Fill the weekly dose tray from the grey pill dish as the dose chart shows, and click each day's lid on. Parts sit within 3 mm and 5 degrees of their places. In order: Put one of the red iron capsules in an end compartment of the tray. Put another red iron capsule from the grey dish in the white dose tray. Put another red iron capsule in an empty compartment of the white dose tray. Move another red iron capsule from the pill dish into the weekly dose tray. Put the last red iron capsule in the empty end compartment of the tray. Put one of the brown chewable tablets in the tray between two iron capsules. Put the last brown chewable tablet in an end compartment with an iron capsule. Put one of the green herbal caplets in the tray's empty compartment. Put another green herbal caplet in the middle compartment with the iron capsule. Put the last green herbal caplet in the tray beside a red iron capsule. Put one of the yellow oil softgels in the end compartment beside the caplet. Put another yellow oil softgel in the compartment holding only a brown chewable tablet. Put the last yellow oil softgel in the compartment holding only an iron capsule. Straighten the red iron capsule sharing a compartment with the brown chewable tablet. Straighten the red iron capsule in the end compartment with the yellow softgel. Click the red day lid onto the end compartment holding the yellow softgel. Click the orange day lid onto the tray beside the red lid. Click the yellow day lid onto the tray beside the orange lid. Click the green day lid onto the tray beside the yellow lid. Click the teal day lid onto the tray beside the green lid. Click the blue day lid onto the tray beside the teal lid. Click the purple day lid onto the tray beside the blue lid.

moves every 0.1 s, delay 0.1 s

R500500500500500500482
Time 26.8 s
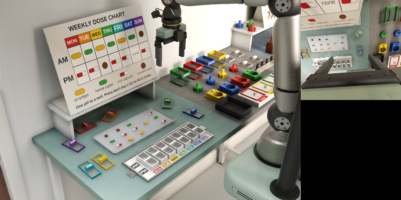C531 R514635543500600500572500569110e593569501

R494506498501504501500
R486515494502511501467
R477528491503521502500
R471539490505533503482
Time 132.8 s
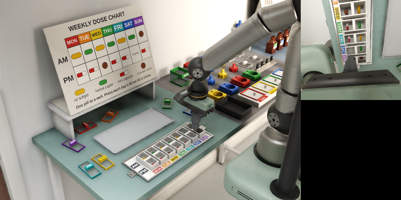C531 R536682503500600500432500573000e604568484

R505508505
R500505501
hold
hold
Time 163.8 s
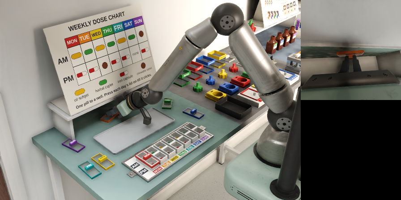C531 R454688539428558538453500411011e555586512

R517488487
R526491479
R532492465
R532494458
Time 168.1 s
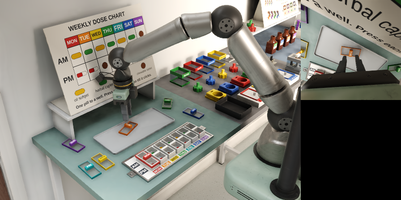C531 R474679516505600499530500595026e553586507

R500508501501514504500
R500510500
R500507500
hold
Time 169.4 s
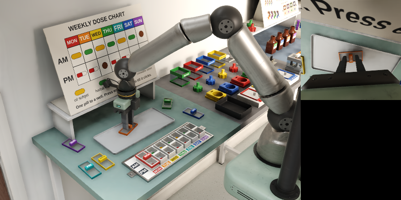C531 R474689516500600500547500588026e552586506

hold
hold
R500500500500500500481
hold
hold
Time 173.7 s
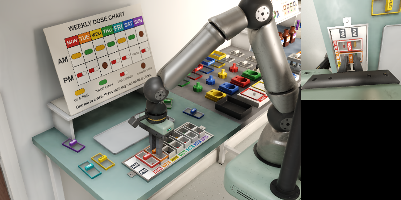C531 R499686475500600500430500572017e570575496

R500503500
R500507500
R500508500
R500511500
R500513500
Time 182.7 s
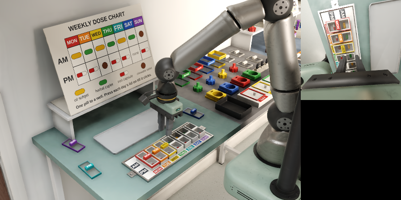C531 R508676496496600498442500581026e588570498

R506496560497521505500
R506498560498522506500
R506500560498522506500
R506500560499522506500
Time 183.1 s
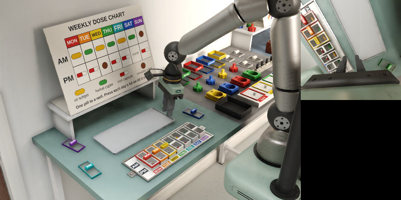C531 R511675523487599496471500596026e592569501

R505502561500522506500
R505504560500520505500
R505506558500518505500
R503510550500514504500
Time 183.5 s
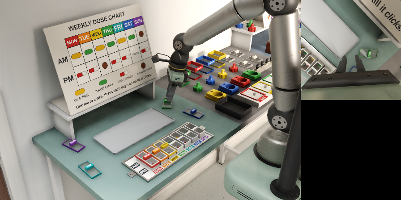C531 R513676549478598500502500600026e590570508

R501513538501510503500
R498515520
R497513506
hold
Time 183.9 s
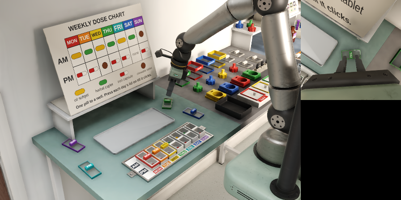C531 R514681563474597503514500599026e585573514

R499502499500501500500
R500500499
R500501500500500500500
hold
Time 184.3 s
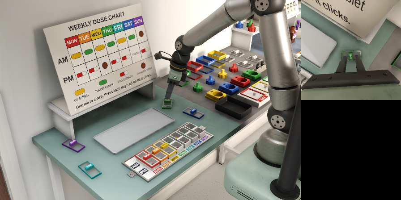C531 R513683563474597504514500599026e585573514

R499501500
R497509500
R495517499
R495517500
R496511500
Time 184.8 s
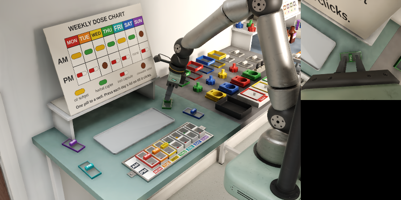C531 R512687563474597504514500599026e583574516

R498506500
hold
R500501500
R500501500500500500481
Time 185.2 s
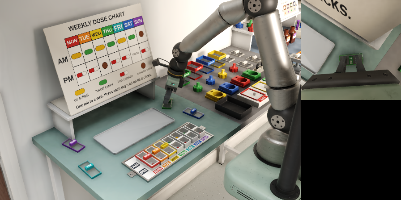C531 R511690563474597504514500599026e581575518

R500500500
hold
hold
hold
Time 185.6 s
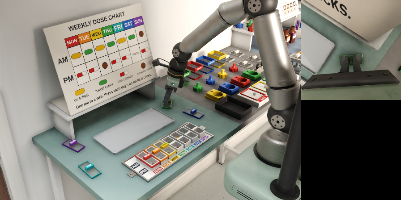C531 R511690563474597504514500599011e581575518

R500500500500500500496
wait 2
R501493500
R502485498500499500500
R503479488500496500500
R502478476500492500500
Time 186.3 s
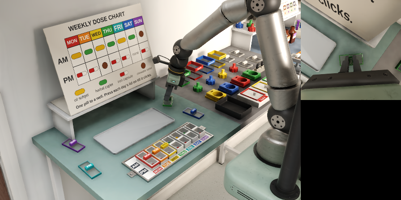C531 R512684561474597503512500599011e584573515

R502480461500487500500
R502484450500484500500
R501488445500481500500
R501491443499479500500
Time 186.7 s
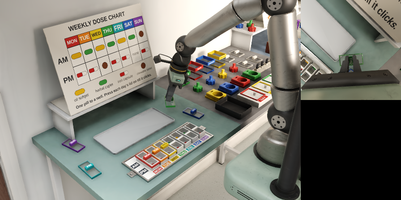C531 R512677543474597499493499600011e590570507

R500493443499478500500
R500494443500477500500
R500496443500478500500
R500497443500479500500
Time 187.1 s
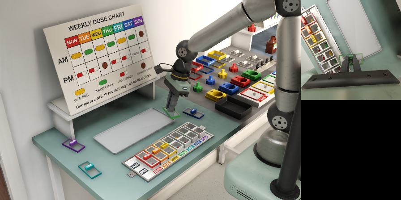C531 R512674515476597489456499590011e598568497

R501500443499480499500
R500503445499482499500
R500507454499486500500
R500511465500490501500
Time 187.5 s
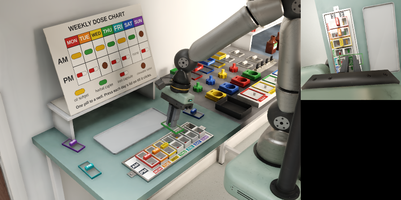C531 R512676492481597483434500575011e598568494

R500513481500495500500
R500513494
R500508500
hold
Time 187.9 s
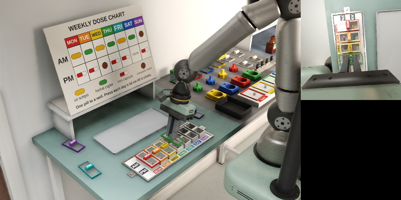C531 R512681487482597482431500572011e594568495

hold
hold
R500503500
R500506500
R500507500
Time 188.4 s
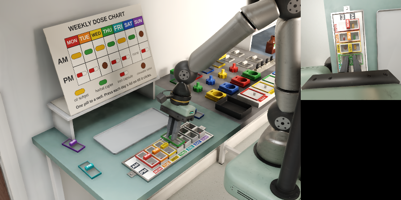C531 R512682487482597482431500572011e594569496

R500507500
R500506500
R500505500
hold
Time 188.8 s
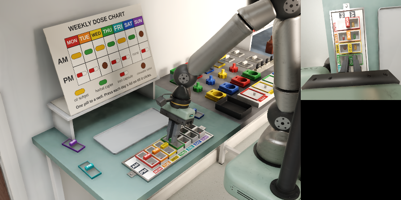C531 R512684487482597482431500572011e592569496

R500501500
hold
hold
R500500500500500500510
R500500500500500500506
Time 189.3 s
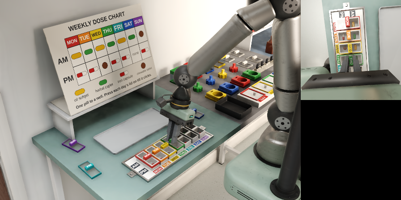C531 R512685487482597482431500572018e592569497

hold
hold
R500502500
R499505500
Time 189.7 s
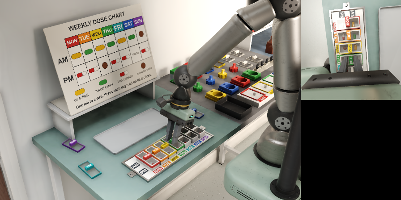C531 R512685487482597482431500572017e591569497

R499507499
R499509499
R499511499
R499513499
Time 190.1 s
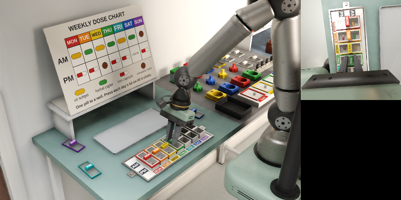C531 R512686487481597483431500572017e590569497

R499514499
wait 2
R499497499
R498482499
R489475496500500500500
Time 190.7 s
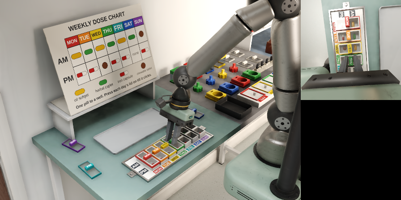C531 R512683487482597482431500572017e593569496

R477479491501500499509
R463487485502500497500
R455491482503501497500
R451495481504501496500
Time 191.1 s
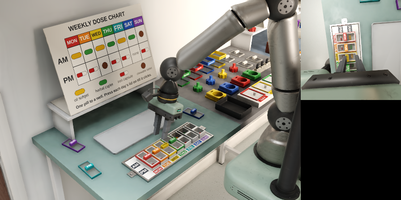C531 R497676481485598485431500572026e583571499

R451496480505501496500e451517499
R451498480505501496500e451521494
R451500479504501496500e451525492
R450502480504501496500
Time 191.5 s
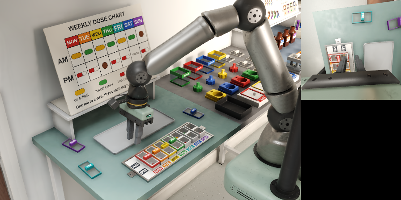C531 R475675473492599492432500573026e561580497

R450502480504501496500
R450504480504501497500
R452507481503500497500
R460510483502500498500
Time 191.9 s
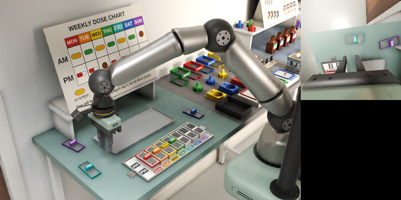C531 R454676464499600498433501574026e539597491

R470514488502501499500
R484514494
R494513498
R499506500
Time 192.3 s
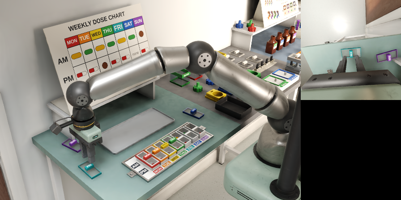C531 R446682461500600500433500575026e531607487

hold
hold
R500510500500499500500
R499519499
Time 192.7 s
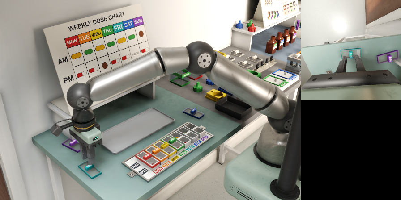C531 R446684461500600500433500574026e530608487

R499518500
R500512500
R500506500
R500503500
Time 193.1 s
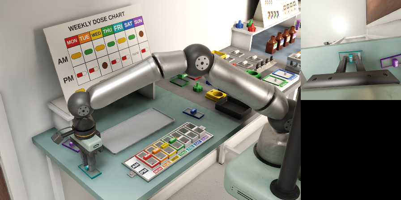C531 R445690461500600500433500574026e529609487

hold
R500500500500500500481
hold
R500500500
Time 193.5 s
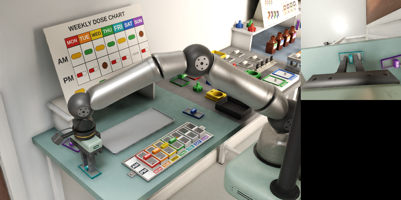C531 R445690461500600500433500574011e529609487

hold
hold
R500500500500500500496
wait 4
R500492500
R502484501
R512479505
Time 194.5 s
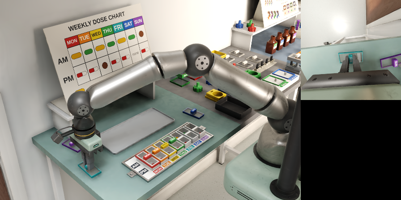C531 R446687461500600500433500574011e530608487

R524479511
R539479519
R550483524500499499500
R555487526
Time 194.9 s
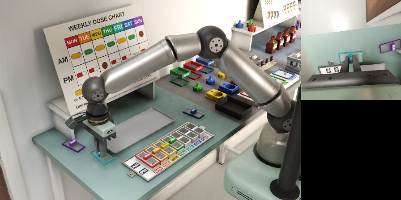C531 R462679468499600500432500574011e544592493

R556491526
R556493526500499500500
R556494526
R556496527500499499500
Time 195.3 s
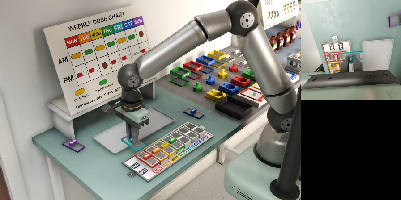C531 R483675478499600500432499573011e561580497

R557498527
R557500527
R554502525
R546507522500499499500
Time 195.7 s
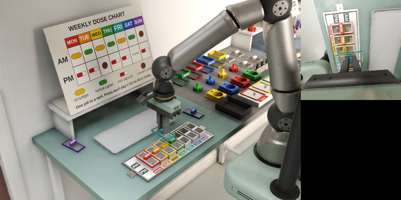C531 R511675491499600500431500572011e588570496

R535511517
R519513509
R506513503
R500508500
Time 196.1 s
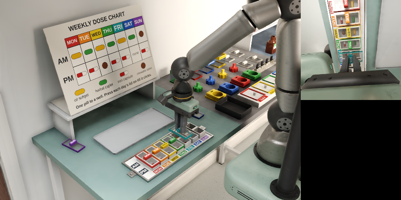C531 R521681495500600500430500572011e594569495

hold
hold
R499500500
hold
hold
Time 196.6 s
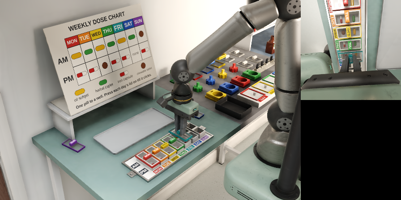C531 R521681495500600500430500572011e593569495

R500503500
R500506500
R499507500
R500507500
R500507500
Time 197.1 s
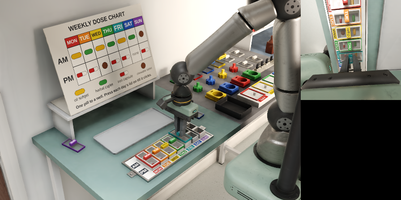C531 R520684495500600500430500572011e591569496

R500505500
R500503500
hold
hold
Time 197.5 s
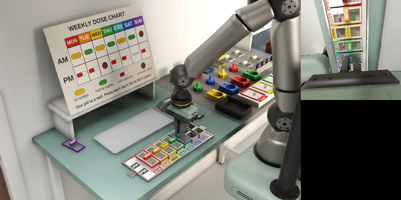C531 R521685495500600500430500572011e590569496

hold
R500500500500500500510
R500500500500500500506
hold
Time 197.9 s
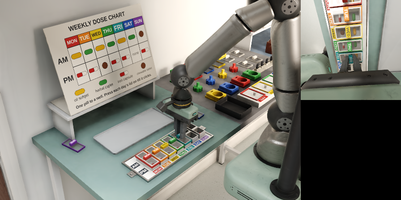C531 R520685495500600500430500572021e590569496

hold
hold
R500504500
R500507500
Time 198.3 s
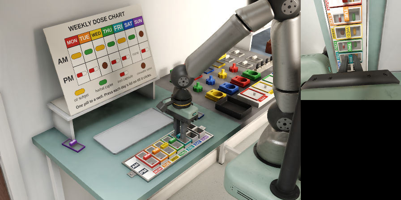C531 R521686495500600500430500572017e590569496

R500508500
R500510500
R500513500500500500500
R500515500
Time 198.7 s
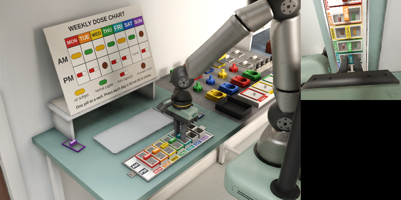C531 R520686495500600500430500572017e589569496

hold
hold
R500498500
R501482502
R504473512500499500500
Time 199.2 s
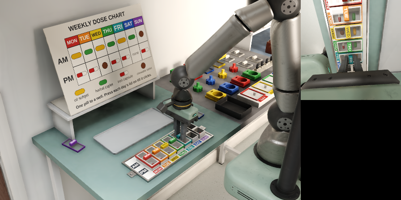C531 R520685495500600500430500572017e592569495

R509476524500499500509
R513484539500498500500
R518490548500497500500
R519495553500497500500
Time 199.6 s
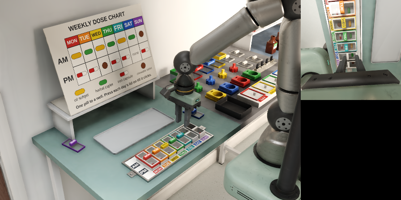C531 R525676508500600500429500570026e600568494

R519498554500497500500
R520502554501497500500
R519506552501497500500
R516511543500497500500
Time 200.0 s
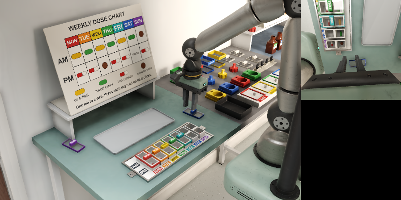C531 R534676531500600500425500567026e601568497

R511516532
R506516517
R502514505
R500508500
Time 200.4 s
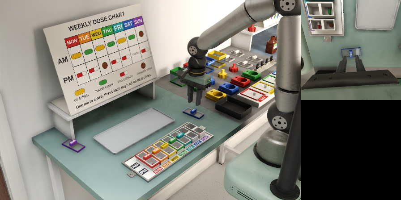C531 R538681543500600499424500565026e597569501

hold
hold
hold
R499509499501499500500
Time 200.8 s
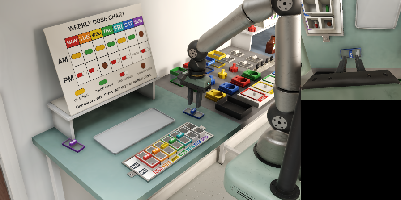C531 R538683543500600500424500565026e596569501

R499518498
R499518499
R500512500
R500506500
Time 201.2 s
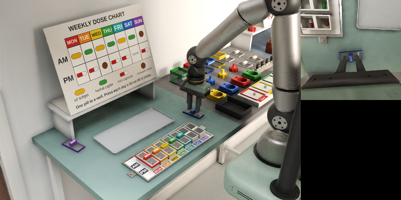C531 R538690542500600500423500564026e592570504

R500503500
hold
hold
R500500500500500500481
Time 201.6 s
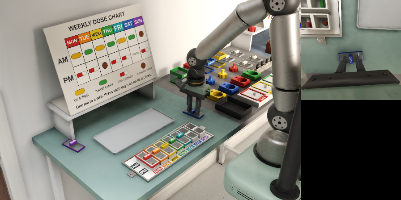C531 R538691542500600500423500564026e592570505

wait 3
R500500500500500500496
hold
hold
R500492500
R500485500500501500500
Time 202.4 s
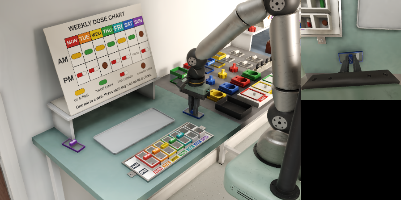C531 R538691542500600500423500564011e592570505

R500482497500511500500
R498483493499523500500
R497485487499532500500
R496487483500538500500
